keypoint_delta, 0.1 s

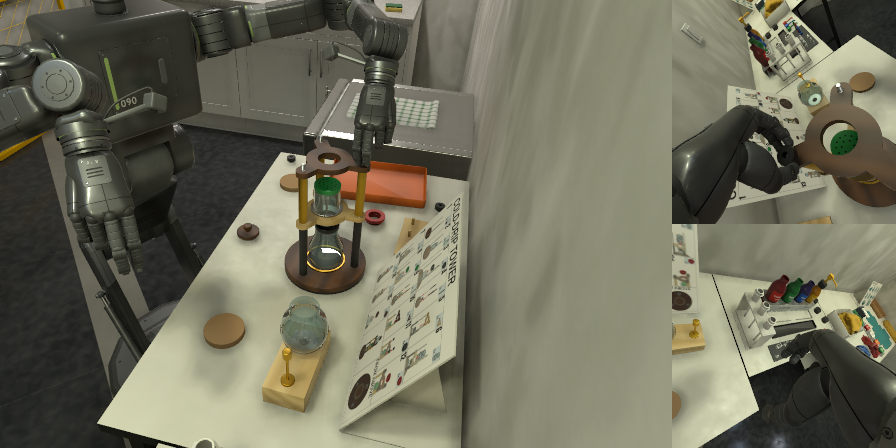R -280 461 533, 0 100 0, 45 0 -89, 69, tips 16 5 124, 21 90 125, 4 89 125, -10 40 66, -21 39 60. L 76 482 858, 1 100 1, 16 -1 99, 21, tips 17 -28 124, 24 -64 125, 6 -64 125, -10 -41 57, -22 -41 51. Base. Camera 803, 3 61 79, 100 -4 0

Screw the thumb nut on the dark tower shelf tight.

R501500500501500496497500504t500500500m500499501r500500500l500500500 L502500500508501480492500518t499489497i499504499m500505498r500500500l500499499 B500500500
